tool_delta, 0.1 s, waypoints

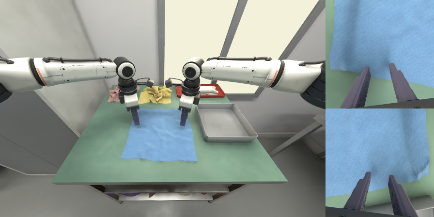R 105 407 356, 1 100 0, 36 -1 93, 39. L -133 408 363, -1 100 1, 31 1 -95, 42. Base. Head 0 43. Camera 456, 0 68 73, 100 0 0

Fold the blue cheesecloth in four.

R500490500501500492500 L496510500499500509500 B500500501 E499500
